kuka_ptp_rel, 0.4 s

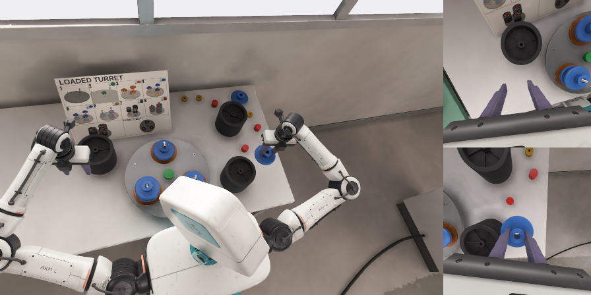R joints 116 76 -97 111 -77 106 -132, 379 -386 170, 0 0 -100, -21 -98 0, 39. L joints 122 61 -103 98 107 -103 25, 438 346 204, 0 1 -100, -20 -98 -1, 57. Torso joints 330. Base. Camera 32 146 1196, 35 -30 -89, -28 -94 20

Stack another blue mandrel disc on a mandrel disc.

R: PTP_REL {A1 2.84, A2 -10.74, A3 1.73, A4 4.13, A5 7.68, A6 -1.23, A7 15.60}
R: GRIP(29.2)
